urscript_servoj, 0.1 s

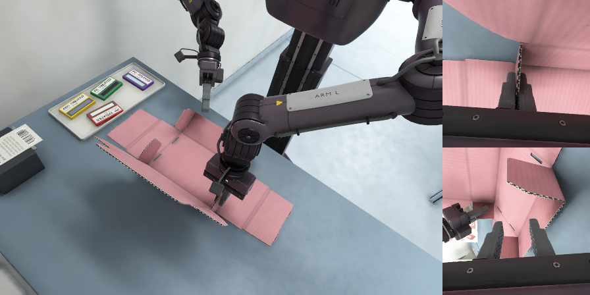R joints 39 75 -124 132 45 -20 -50, 305 -154 100, 68 43 -59, -52 -28 -81, 35. L joints 83 11 -117 79 -57 -9 -23, 503 31 47, 15 0 -99, -3 -100 0, 2. Torso joints 811. Base. Camera 852 140 732, -57 -23 -79, -52 84 13
servoj([0.6819, 1.3121, -2.1564, 2.3039, 0.7937, -0.3417, -0.8686]) # right
rq_move(173) # right
servoj([1.4554, 0.1906, -2.0456, 1.3765, -1.0032, -0.1579, -0.3978]) # left
rq_move(249) # left
set_torso([0.811])
set_base([0.000, 0.000, 0.0000])

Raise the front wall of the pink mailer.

servoj([0.5461, 1.1908, -2.1668, 2.1209, 0.9730, -0.1723, -0.6585]) # right
servoj([1.4549, 0.1940, -2.0470, 1.3821, -0.9966, -0.1666, -0.3966]) # left
rq_move(254) # left
set_base([0.000, 0.000, 0.0001])
